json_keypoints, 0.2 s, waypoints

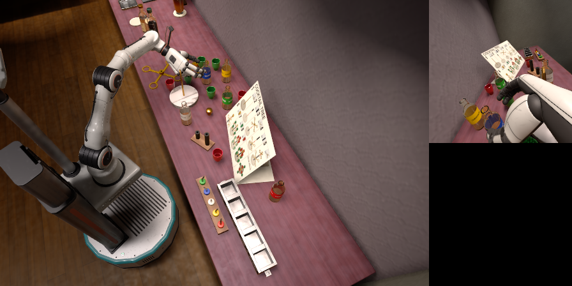R 800 20 141, 69 -40 -59, -50 -86 0, 77, tips 21 18 177, 34 116 178, 9 116 178, -14 57 93, -30 56 85. Base. Camera -49 -840 1235, 40 35 -85, 65 -76 -1
{"arm": {"points": [716.3, 68.5, 212.4, 824.1, 61.7, 141.1, 775.3, -21.8, 141.0], "thumb": [21.4, 17.6, 176.6], "index": [33.6, 115.5, 178.0], "middle": [8.7, 115.5, 178.0], "ring": [-13.8, 57.4, 93.5], "little": [-30.4, 55.7, 84.6]}, "base": [0.0, 0.0, 0.000]}

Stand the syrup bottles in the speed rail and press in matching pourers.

{"arm": {"points": [736.1, 62.3, 190.0, 842.4, 52.9, 119.0, 797.2, -25.0, 118.8], "thumb": [21.4, 21.6, 176.6], "index": [33.6, 111.5, 178.0], "middle": [8.7, 111.5, 178.0], "ring": [-13.8, 57.6, 93.4], "little": [-30.1, 55.7, 84.5]}, "base": [-0.1, -0.2, 0.000]}
